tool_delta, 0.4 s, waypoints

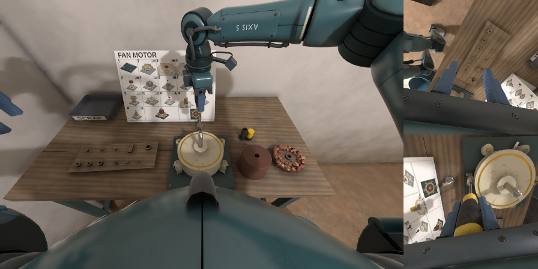R -7 296 379, 0 100 0, 22 0 -98, 29. L -388 195 205, 0 100 0, -34 0 94, 44. Base. Head 0 50. Camera 492, 0 77 64, 100 0 0

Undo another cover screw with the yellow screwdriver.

R501498500500500610472 L500500500 B500500500
